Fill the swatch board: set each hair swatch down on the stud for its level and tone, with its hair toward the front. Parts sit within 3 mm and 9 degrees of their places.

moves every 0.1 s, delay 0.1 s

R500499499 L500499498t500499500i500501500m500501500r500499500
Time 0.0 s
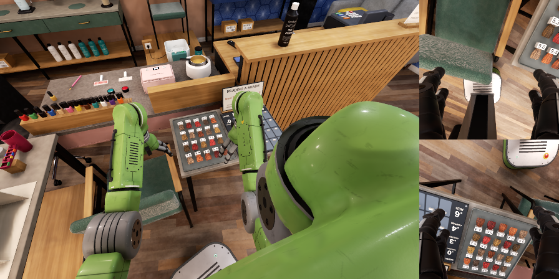C553 R525658355500600500418500443126t518426647i518574647m482574647r482426647e528615281 L438658342500600500582500558126t518574647i518426647m482426647r482574647e444611267 E465553

R501498499 L497499495500498500500t500494500i500506500m500506500r500494500
R504497501 L493499491500494500500t500488500i500512500m500512500r500488500
R507496502 L488497485500489500500t500489500i500511500m500511500r500488500
R509495504e501501508 L483496478500484500500t500491500i500511500m500511500r500489500
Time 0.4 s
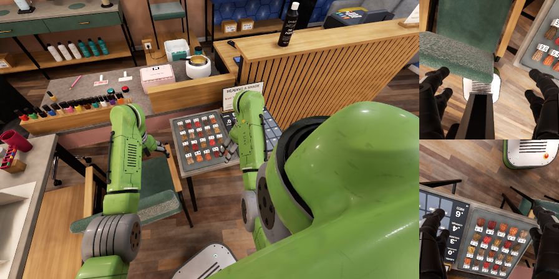C553 R526657356500600500418500442126t518426647i518574647m482574647r482426647e528615281 L436658340500600500578500562114t518565647i518435647m482435647r482565647e443611265 E465553

R512494505e502502509 L478496473500480500500t500494500i500511500m500511500r500489500
R513494507 L476496470500477500500t500495500i500511500m500511500r500489500
R514494507 L475495470500476500500t500495500i500511500m500511500r500489500
R514494507 L474496469499476500500t500493500i500511500m500511500r500489500
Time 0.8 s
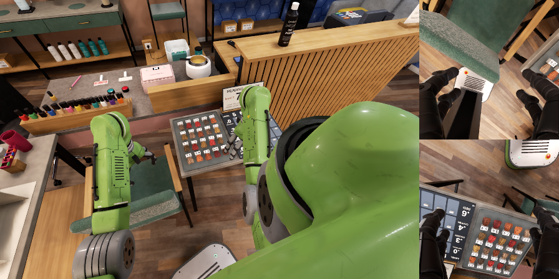C553 R531655359500600500418500442126t518426647i518574647m482574647r482426647e529614284 L427656329500600501557499582092t518556647i518448647m482448647r482551647e441614257 E465553

R515494508 L474496469499476500500t500492500i500511500m500511500r500489500
R515494508 L474496469499476500500t500492500i500511500m500511500r500488500
R515494507 L474496468499476500500t500491500i500512500m500512500r500488500
R515494508 L474496468499476500500t500491500i500512500m500512500r500488500
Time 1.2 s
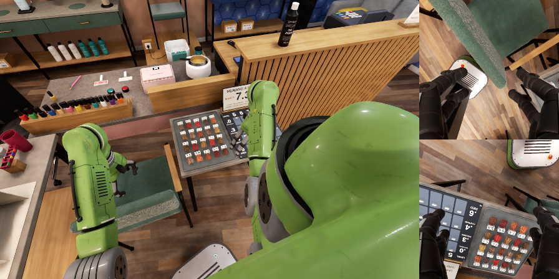C553 R537654362500600499418499443126t518426647i518574647m482574647r482426647e530612289 L418654319500600501529499596073t518548647i518460647m482460647r482540647e438617248 E465553

R515495508 L474496468499476500500t500491500i500512500m500512500r500488500
R515496507 L474496469499476500500t500490500i500513500m500513500r500487500
R515496507 L474496469499476500500t500488500i500506500m500506500r500494500
R515496508 L474495469499476500500t500487500i500506500m500506500r500494500
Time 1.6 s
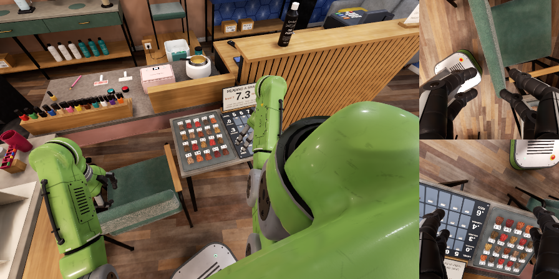C553 R544652367500600500418499443126t518426647i518574647m482574647r482426647e532611293 L406653304500600501490499600043t518535647i518476647m482476647r482524647e436617239 E465553

R514497508 L475496470499477501500t500487500
R513497507 L478497473499479501500t500496499i500509498m500509498r500491498
R511498505 L482497478499483500500t500490496i500519493m500519493r500482493
R508498503 L486497483499487500500t500496499i500504499m500504499r500496499
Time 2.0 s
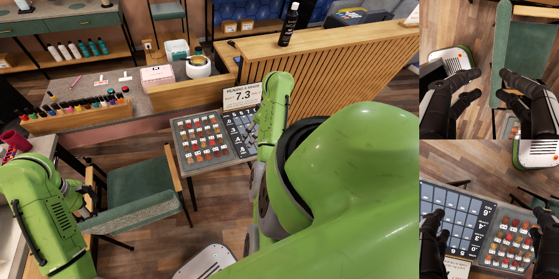C553 R550651370500600500418500442126t518426647i518574647m482574647r482426647e534609298 L396651293500600500459500591024t518522646i518483646m482483646r482517646e435617233 E465553

R505498502 L492499489500492500500t500499501i500494502m500494502r500506502
hold
L499500498
hold
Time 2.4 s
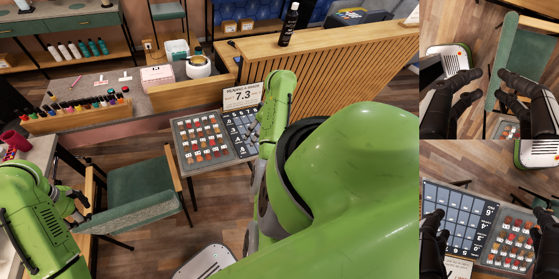C553 R552650371500600500418500442126t518426647i518574647m482574647r482426647e535609299 L393651290500600501450500587022t518520647i518482646m482482646r482518646e435616231 E465553

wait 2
R500499498 L500499498
R500499497 L500499497
hold
Le502484497
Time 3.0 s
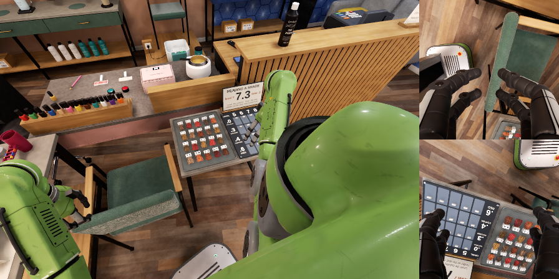C553 R552650371500600500418500442126t518426647i518574647m482574647r482426647e535609299 L393650289500600500451500587023t518520647i518481647m482481647r482519647e435616231 E465553

hold
hold
hold
B501496500
B502490499
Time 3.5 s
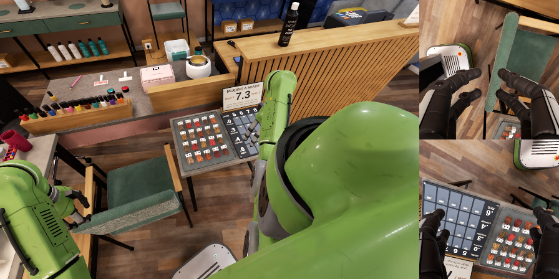C553 R552650371500600500418500443126t518426647i518574647m482574647r482426647e535609299 L393651289500600500451500587023t518520647i518481647m482481647r482519647e435616231 E465553

B503483498
R502501501 B504477498
B506470498
B507464497
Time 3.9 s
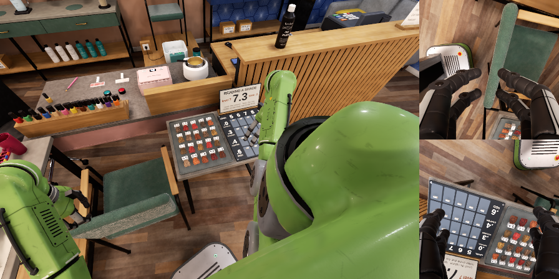C553 R552650371500600500418500443126t518426647i518574647m482574647r482426647e536609300 L393651290500600501451500587023t518520647i518481647m482481647r482519647e436616232 E465553

B508459496
L502499500 B509454496
B510449495
B510445495
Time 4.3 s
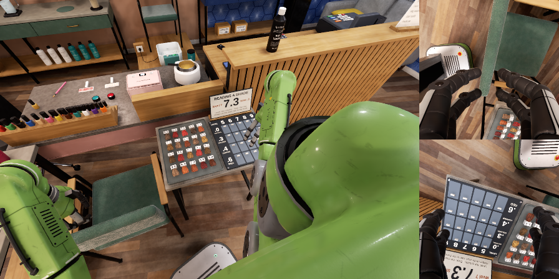C553 R552650371500600500418500443126t518426647i518574647m482574647r482426647e534609297 L393651289500600500451500587023t518520647i518481647m482481647r482519647e434616229 E465553

R502500500 B510441495
B511439495
B512437494
B512436494
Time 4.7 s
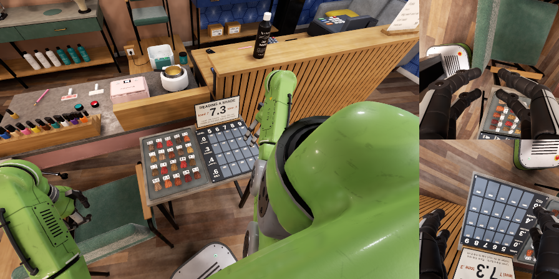C553 R552650371500600500418500443126t518426647i518574647m482574647r482426647e533609296 L393650289500600500451500587023t518520647i518481647m482481647r482519647e433616229 E465553

B512434494
B512434494
B512436494
B512437494
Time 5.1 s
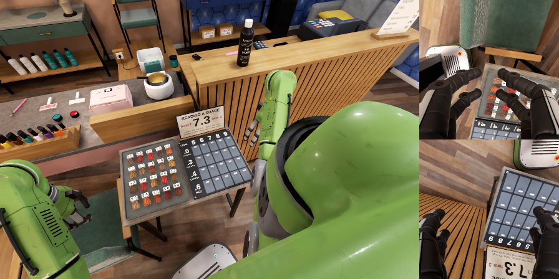C553 R552650371500600500418500443126t518426647i518574647m482574647r482426647e533609296 L393651289500600500451500587023t518520647i518481647m482481647r482519647e433616228 E465553

B512439495
B511442495
B510446495
L499500498500500500500 B510449495
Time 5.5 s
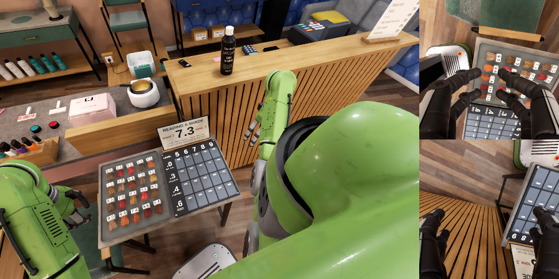C553 R551650371500600500418500443126t518426647i518574647m482574647r482426647e532609296 L392650289500600500451500587023t518520647i518481647m482481647r482519647e432616228 E465553

B509454496
B507460496
B506465497
B506471498
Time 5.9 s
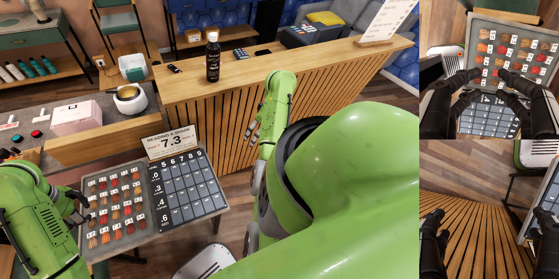C553 R551651370500600500418500443126t518426647i518574647m482574647r482426647e533609296 L392650289500600500451500587023t518520647i518481647m482481647r482519647e433616229 E465553

B505477498
B503484498
B501491499
L499499497
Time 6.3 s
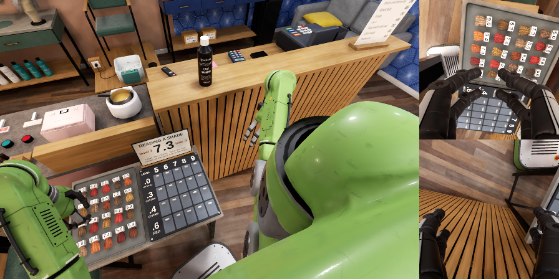C553 R551650370500600500418500443126t518426647i518574647m482574647r482426647e534609297 L392650289500600500451500587023t518520647i518481647m482481647r482519647e434616230 E465553

hold
hold
hold
L501500501
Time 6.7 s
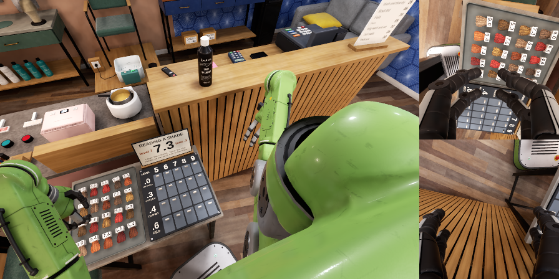C553 R552650371500600500418500442126t518426647i518574647m482574647r482426647e535609299 L393650289500600500451500587023t518520647i518481647m482481647r482519647e435616232 E465553

hold
hold
hold
hold
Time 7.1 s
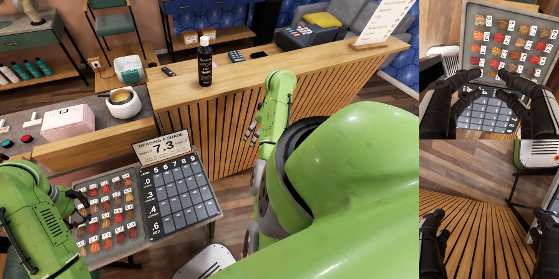C553 R551650371500600500418500443126t518426647i518574647m482574647r482426647e535609298 L393650289500600500451500587023t518520647i518481647m482481647r482519647e435616231 E465553

hold
E514501
E541503
E576505
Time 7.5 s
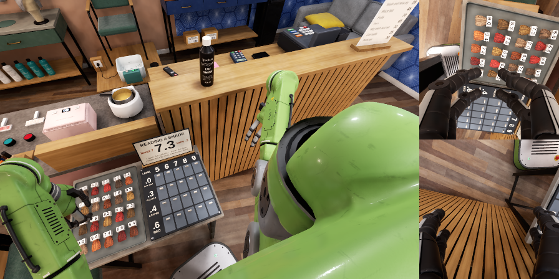C553 R555650369500600500417500445126t518426647i518574647m482574647r482426647e537609298 L394650292500600500453500588023t518520647i518481647m482481647r482519647e435616233 E466554

E606506
E625507
E626508
E610507
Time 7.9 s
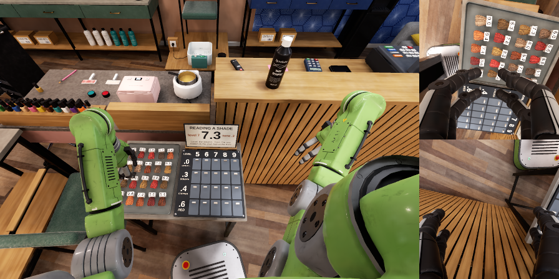C555 R607650332500600500401500485126t518426647i518574647m482574647r482426647e560608275 L428650329500600500494500600023t518520647i518481647m482481647r482519647e441616258 E491555

E578505
hold
hold
hold
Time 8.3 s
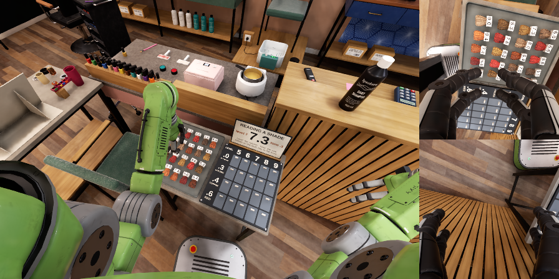C556 R633649291500600500402500517126t518426647i518574647m482574647r482426647e570608252 L463650346500600500527500596023t518520647i518481647m482481647r482519647e452615275 E510556

hold
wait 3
R499501499 L499501499
R499505499e500506500 L499505499e500506501
R499511499e500512500 L499512499e500512501
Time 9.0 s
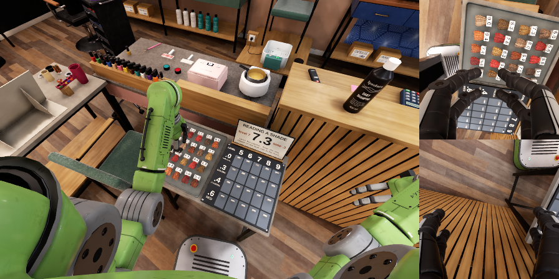C556 R634650289500600500402500518126t518426647i518574647m482574647r482426647e571608251 L464650346500600500528500596023t518520647i518481647m482481647r482519647e452615275 E510556

R499518499e500518500 L499518499e500518501
R499523499e500522500 L499523500e500523501
R499526499e500526500 L499526500e500526501
R500525499e500525500 L499525499e500526500
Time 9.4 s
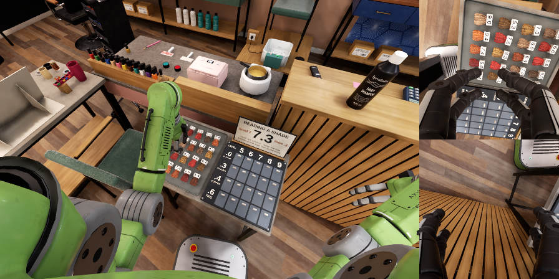C556 R634650290500600500402500518126t518426647i518574647m482574647r482426647e571610251 L464650346500600500528500596023t518520647i518481647m482481647r482519647e452617276 E510556

R500521500e501523501 L500522499e500523500
R499522499e500523500 L499523499e500523500
R499522499e500523500 L499522499e500523501
R499522499e500523500 L499522499e500523501
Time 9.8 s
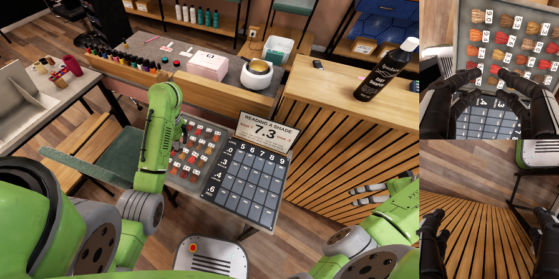C556 R634651290500600500402500519126t518426647i518574647m482574647r482426647e571610251 L465651346500600500528500596023t518520647i518481647m482481647r482519647e452618275 E510556

R499521499e500523500 L500522499e500523501
R499522499e500523500 L499523499e500523500
R499521499e500522500 L499521499e500522500
R499520499e501521501 L499520499e500520501
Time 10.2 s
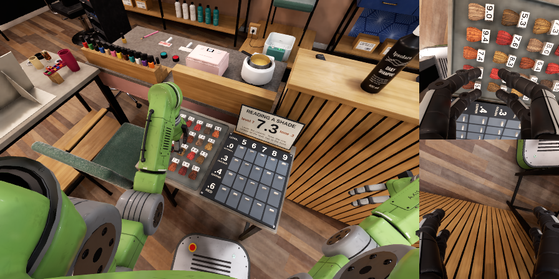C556 R634651289500600500402500518126t518426647i518574647m482574647r482426647e571609251 L465651346500600500528500596023t518520647i518481647m482481647r482519647e452617275 E510556

R499520499e501521501 L499520499e500520501
R500520499e501521501 L499521499e500521501
R500518499e501519501 L499518499e500520501
R499513499e501516501 L500513499e500515501
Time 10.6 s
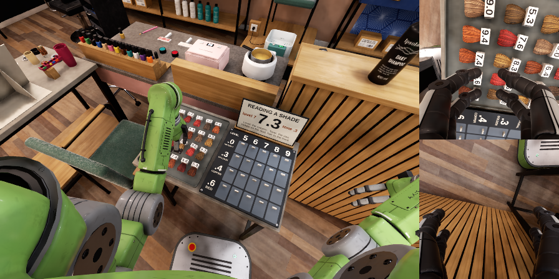C556 R634651289500600500402500518126t518426647i518574647m482574647r482426647e571609251 L464651346500600500528500596023t518520647i518481647m482481647r482519647e452617275 E510556

R499506500e501509501 L499506500e500508501
R499501500 L499502499
hold
hold
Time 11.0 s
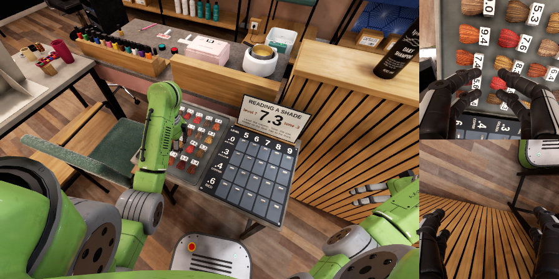C556 R634650290500600500402500519126t518426647i518574647m482574647r482426647e571609251 L464650346500600500528500596023t518520647i518481647m482481647r482519647e452616275 E510556

R499500499
hold
L495500497500501500500
Re500501500 L490500494500503500500e497495492
L486507491500506500500e496498489
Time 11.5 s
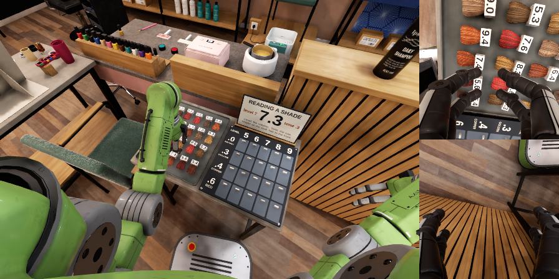C556 R634650290500600500402500518126t518426647i518574647m482574647r482426647e571609251 L463651346500600500529500596023t518520647i518481647m482481647r482519647e452616275 E510556

L484515490500508500500e495505487
L487520492500508500500e497507489
L493517497500507500500e498504493
L498511499e499502497
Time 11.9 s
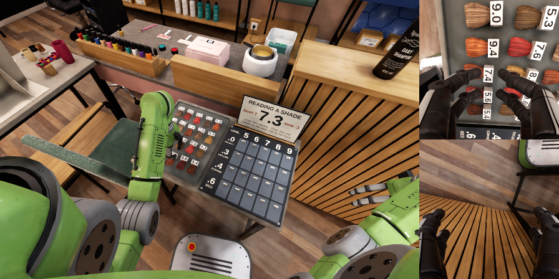C556 R634651290500600500402500519126t518426647i518574647m482574647r482426647e571610251 L458657343500600500539500592023t518520647i518481647m482481647r482519647e451617270 E510556

Le500501499
hold
hold
L499504499500501500500
L500508498
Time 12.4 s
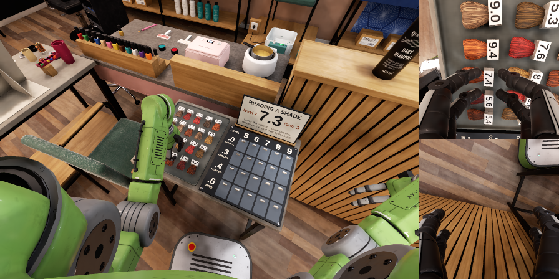C556 R634651290500600500402500518126t518426647i518574647m482574647r482426647e571610251 L458659343500600500541500591023t518520647i518481647m482481647r482519647e450618269 E510556

L500509499
L499508499
L499507499
L499505499
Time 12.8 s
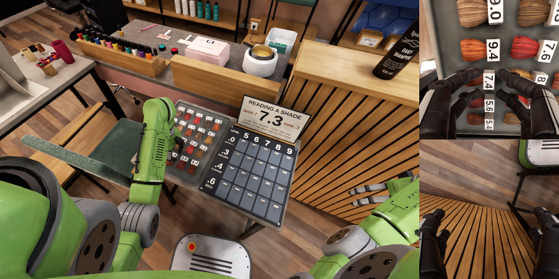C556 R634651290500600500402500519126t518426647i518574647m482574647r482426647e571610251 L458663343500600500542500591023t518520647i518481647m482481647r482519647e450620269 E510556

hold
hold
hold
Lt500495500i500505500m500505500r500495500
hold
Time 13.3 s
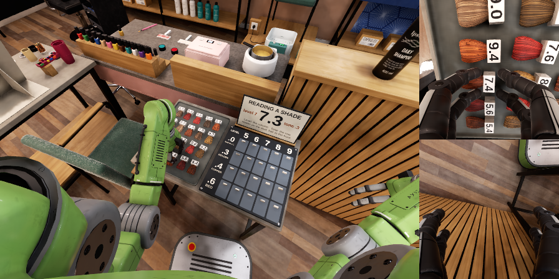C556 R634651290500600500402500519126t518426647i518574647m482574647r482426647e571610251 L458664343500600500542500591023t518520647i518481647m482481647r482519647e450620268 E510556

Lt500499500i500502500m500502500r500499500
Lt500497499i500504499m500504499r500496499
L500496499
L500489499i500504499m500504499r500496499
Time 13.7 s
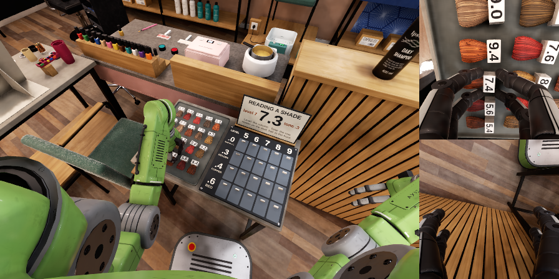C556 R634651290500600500402500519126t518426647i518574647m482574647r482426647e571610251 L458664342500600500542500591015t518516646i518485647m482485647r482515647e450620268 E510556

L506481497
L516475494
L530478490
L543488486
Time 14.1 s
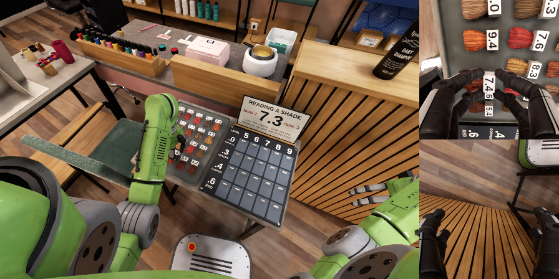C556 R634651290500600500402500519126t518426647i518574647m482574647r482426647e571610251 L463656341500600500542500591014t518515646i518485647m482486646r482514646e451617268 E510556

L551496483
L553500482
L553500482500501499500
L552500482
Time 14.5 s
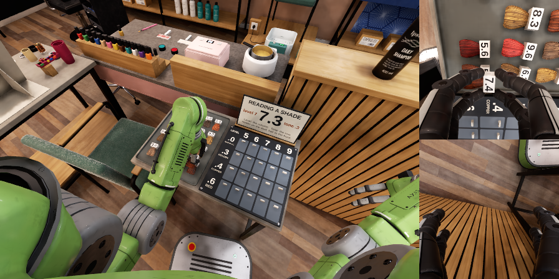C556 R634651290500600500402500519126t518426647i518574647m482574647r482426647e571610251 L484654334499600500542500591014t518515646i518485647m482486646r482514646e454616267 E510556

L553499482
L553500482
L553500483
L553499483
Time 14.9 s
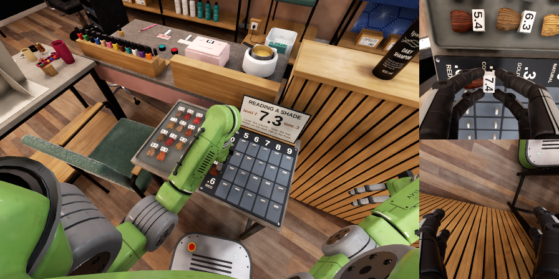C556 R634651290500600500402500519126t518426647i518574647m482574647r482426647e571610251 L506654327499600500542500591014t518515646i518485647m482486646r482514646e460617270 E510556

L553499482
L553499482
L549501484500501498500
L543506486
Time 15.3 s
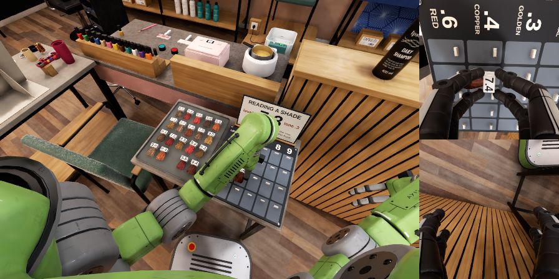C556 R634651290500600500402500519126t518426647i518574647m482574647r482426647e571610251 L529654319499600500543500590014t518515646i518485647m482486646r482514646e471617273 E510556

L531510489
L516512494
L504510498
Le496485498
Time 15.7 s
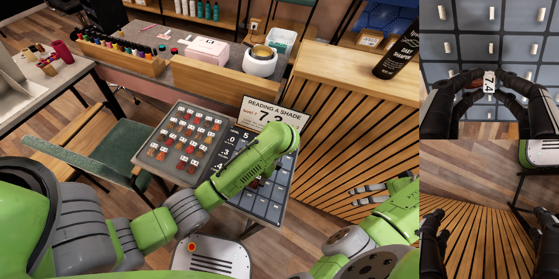C556 R634651290500600500402500519126t518426647i518574647m482574647r482426647e570610251 L540659316499600500543500590014t518515646i518485647m482486646r482514646e479620275 E510556

L499500500
Le497480498
hold
Le497479498
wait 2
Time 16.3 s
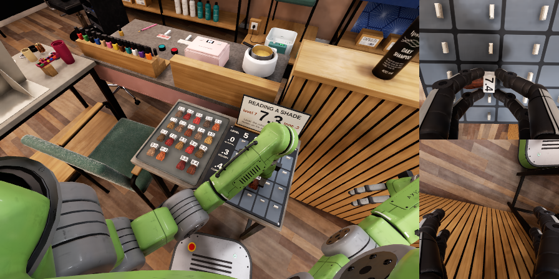C556 R634651290500600500402500519126t518426647i518574647m482574647r482426647e570610251 L540659316500600500543500590014t518515646i518485647m482486646r482514646e479621275 E510556

L499500500499499500500
L499501501498498501500
L499502501
L499503500e500498500
L498503499e499499499
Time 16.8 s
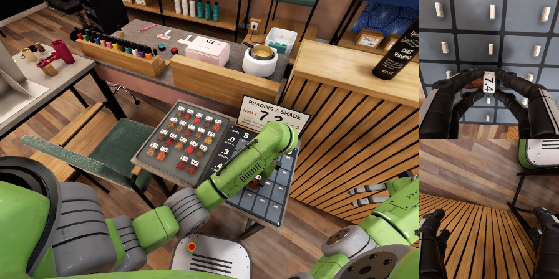C556 R634651290500600500402500519126t518426647i518574647m482574647r482426647e571610251 L540660316499600498542502591014t518515646i518485647m482486646r482514646e480621276 E510556

L498504499e500501499
L499505499e500503499
L499504499e500503500
L499502499e500501500
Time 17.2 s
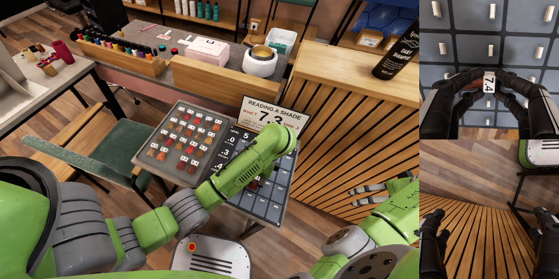C556 R634651290500600500402500519126t518426647i518574647m482574647r482426647e571610251 L540662316499600498542502591014t518515646i518485647m482486646r482514646e479621275 E510556

L499501499
hold
hold
Li500502499m500502499r500498499
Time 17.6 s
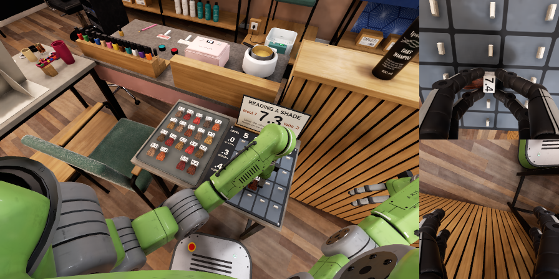C556 R634651290500600500402500519126t518426647i518574647m482574647r482426647e570610251 L540663316499600498542502591014t518515646i518485647m482486646r482514646e479621275 E510556

Lt500499500i500501500m500501500r500499500
Lt500501500i500499500m500499500r500501500
Lt500502500i500498500m500498500
Lt500502500i500498500m500498500r500502500
Lt500503500i500497500m500497500r500503500
Lt500502500i500497500
Lm500498500r500503500
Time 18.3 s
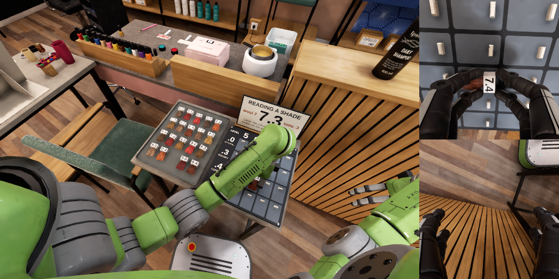C556 R634651290500600500402500519126t518426647i518574647m482574647r482426647e570610251 L540663316499600498542502591020t518518647i518483647m482483647r482517647e479621275 E510556

L499498500m500498500
L499492500i500499500r500501500
L497486500
L486482502
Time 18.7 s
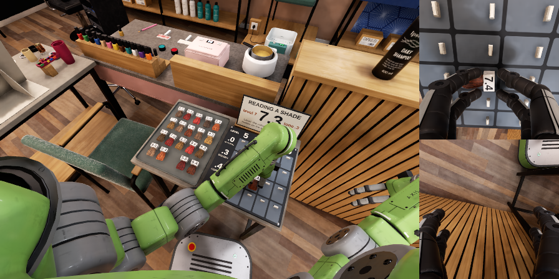C556 R634651290500600500402500519126t518426647i518574647m482574647r482426647e570610251 L540661316499600498542502591022t518519647i518481647m482481647r482519647e479621275 E510556

L473483506
L460489510
L451496512
L447499514
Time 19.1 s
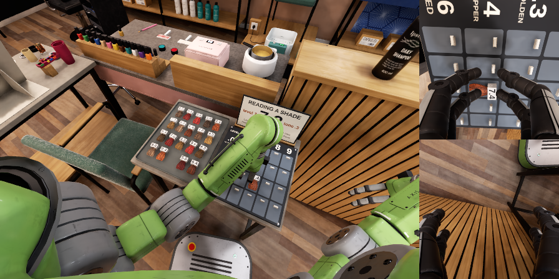C556 R634651290500600500402500519126t518426647i518574647m482574647r482426647e570610251 L528656320500600498542501591023t518519647i518481647m482481647r482519647e473618274 E510556

L447500514
L447500514501500501500
L447500513
L447500513
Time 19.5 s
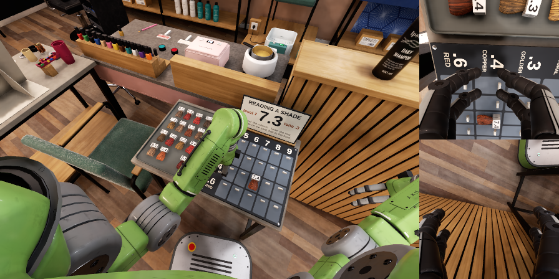C556 R634651290500600500402500519126t518426647i518574647m482574647r482426647e571610251 L509656325500600499542501591023t518519647i518481647m482481647r482519647e462618270 E510556

L448500513
L453503512501499500500
L460506510
L473509506
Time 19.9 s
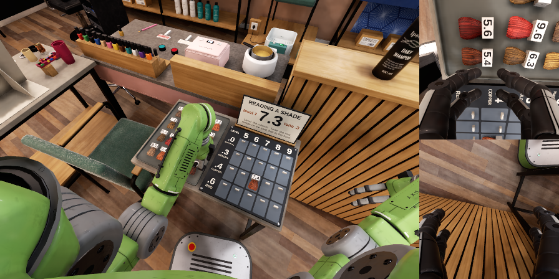C556 R634651290500600500402500519126t518426647i518574647m482574647r482426647e571610251 L486656331501600500541500591023t518519647i518481647m482481647r482519647e455618266 E510556

L486509503
L494506501
hold
hold
